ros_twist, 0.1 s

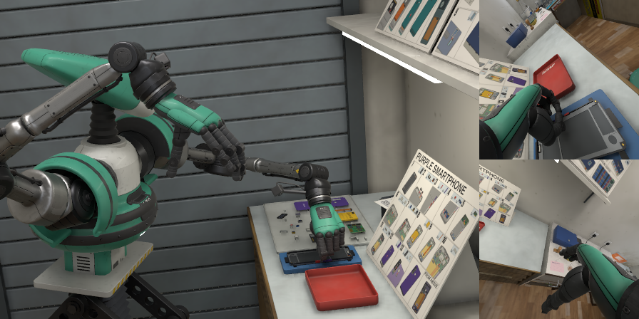R 414 -413 1301, 0 0 -100, 100 0 0, 96, tips 15 -12 123, 21 106 124, 4 106 125, -13 107 122, -28 104 102. L 493 202 875, 1 0 -100, -39 92 0, 0, tips 17 -40 105, 20 -52 107, 7 -44 67, -10 -41 60, -22 -41 54. Base. Camera 797 -1554 1650, -26 93 -27, 96 25 -9

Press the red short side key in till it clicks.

right_twist: {linear: {x: 0.000, y: 0.000, z: 0.000}, angular: {x: 0.00, y: 0.00, z: 0.00}}
right_gripper: {position: 0.096}
right_thumb: {thumb_x: 0.000, thumb_y: 0.000, thumb_z: 0.000}
right_index: {index_x: 0.000, index_y: 0.000, index_z: 0.000}
right_middle: {middle_x: 0.000, middle_y: 0.000, middle_z: 0.000}
right_ring: {ring_x: 0.000, ring_y: 0.000, ring_z: 0.000}
right_little: {little_x: 0.000, little_y: 0.000, little_z: 0.000}
left_twist: {linear: {x: -0.005, y: -0.006, z: -0.026}, angular: {x: 0.00, y: 0.00, z: 0.00}}
left_gripper: {position: 0.000}
left_thumb: {thumb_x: 0.000, thumb_y: 0.000, thumb_z: 0.000}
left_index: {index_x: 0.000, index_y: 0.000, index_z: 0.000}
left_middle: {middle_x: 0.000, middle_y: 0.000, middle_z: 0.000}
left_ring: {ring_x: 0.000, ring_y: 0.000, ring_z: 0.000}
left_little: {little_x: 0.000, little_y: 0.000, little_z: 0.000}
cmd_vel: {linear: {x: 0.000, y: 0.000}, angular: {z: 0.00}}
